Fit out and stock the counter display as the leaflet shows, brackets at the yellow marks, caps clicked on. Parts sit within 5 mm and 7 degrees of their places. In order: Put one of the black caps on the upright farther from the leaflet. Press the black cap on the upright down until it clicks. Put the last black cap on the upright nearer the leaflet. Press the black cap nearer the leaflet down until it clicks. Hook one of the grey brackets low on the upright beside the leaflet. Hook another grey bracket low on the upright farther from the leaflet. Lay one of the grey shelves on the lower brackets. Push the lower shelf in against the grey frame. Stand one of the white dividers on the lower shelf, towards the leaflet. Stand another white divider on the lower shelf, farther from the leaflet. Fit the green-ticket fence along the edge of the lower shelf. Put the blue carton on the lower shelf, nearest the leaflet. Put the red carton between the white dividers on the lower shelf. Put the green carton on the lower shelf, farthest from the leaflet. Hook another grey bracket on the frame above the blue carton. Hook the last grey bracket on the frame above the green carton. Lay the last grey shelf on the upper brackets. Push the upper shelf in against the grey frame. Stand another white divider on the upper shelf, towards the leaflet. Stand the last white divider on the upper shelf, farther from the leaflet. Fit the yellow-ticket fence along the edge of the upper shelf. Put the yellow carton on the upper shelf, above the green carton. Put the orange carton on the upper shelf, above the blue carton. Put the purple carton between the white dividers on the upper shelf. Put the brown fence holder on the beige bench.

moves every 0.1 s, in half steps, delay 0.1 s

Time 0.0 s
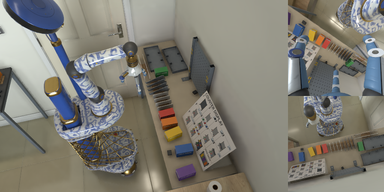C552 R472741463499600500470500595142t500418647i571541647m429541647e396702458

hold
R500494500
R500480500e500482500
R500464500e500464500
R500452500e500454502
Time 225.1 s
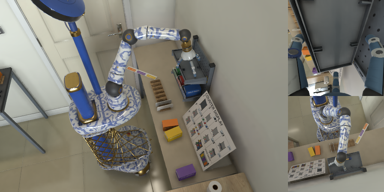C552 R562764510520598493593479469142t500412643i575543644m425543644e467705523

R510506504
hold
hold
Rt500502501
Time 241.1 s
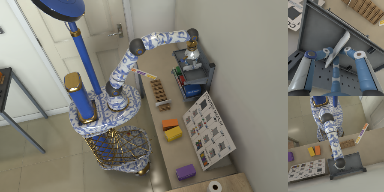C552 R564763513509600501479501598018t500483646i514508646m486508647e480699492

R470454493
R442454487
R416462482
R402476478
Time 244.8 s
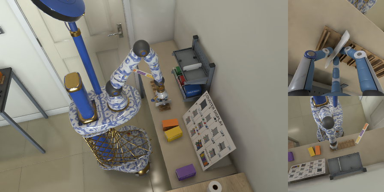C552 R514842499509600502477500597020t500482646i515509646m484509647e485702493

Rm505497500
Rt500505500i496498500m505497500
Rt500505500i496498500m505497500
Rt500505500i496498500m505497500
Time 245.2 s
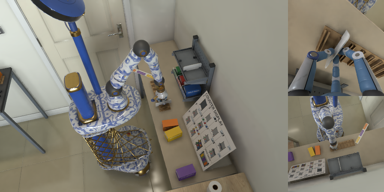C552 R514842499509600502477500597009t500488647i511506647m489506647e485702493

Rt500501500i496498500
Rt500499500i495497500m500500499
Ri495497500
Rt500506498i496497497m506496497
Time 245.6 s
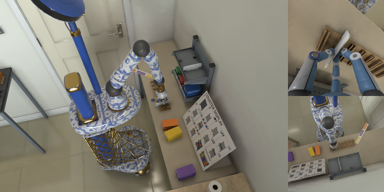C552 R514842499509600502477500597004t500488647i507505647m492505647e485702493

Rt500514493i486491489m517490490
Rt500521488i478487481m525485482
R500496500t500521486i476485479m526484479
R500482500t500521487i476486480m525485480
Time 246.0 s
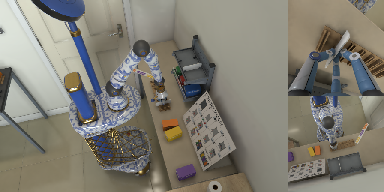C552 R514842499509600502477500597000t500490646i505504646m495504646e485702493

R500464500
R500446504
R500432508
R500418520500500502500e426458493
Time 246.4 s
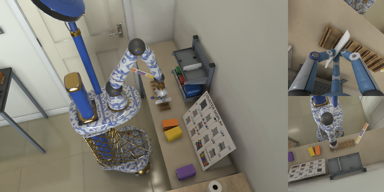C552 R514834500509600502478500597000t500491646i505504646m495504646e479698491

R503404530e418460495
R503398538e418466491
R503398538500500502500
R503398538500500504500
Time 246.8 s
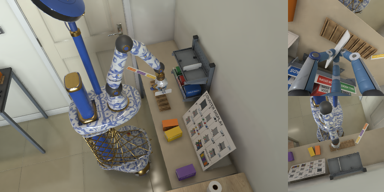C552 R514814506508600502478500597000t500491646i505504646m495504646e462690489

R503398538
R503400540
R503398538500500502500
R505398538500502504500
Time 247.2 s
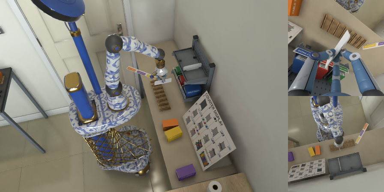C552 R514793514507600502478500597000t500491646i505504646m495504646e449686486

R505398538
R505400540
R505398540500500502500
R513402540
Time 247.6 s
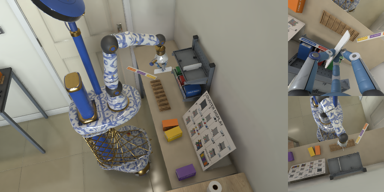C552 R515772522506600501479500598000t500491646i505504646m495504646e444685484

R529408539500500504500
R553420539
R573438539
R591462534500502502500
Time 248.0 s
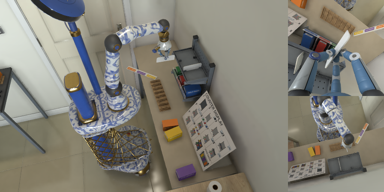C552 R522753530504600501479500598000t500491646i505504646m495504646e448686487

R603482530
R610496526500500502500
R608504522
R596516518
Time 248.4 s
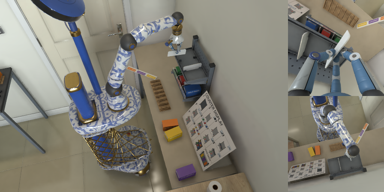C552 R543749536501600501479499598000t500491646i505504646m495504646e468693496

R580526515
R552532509500502498500
R526532504
R510520502
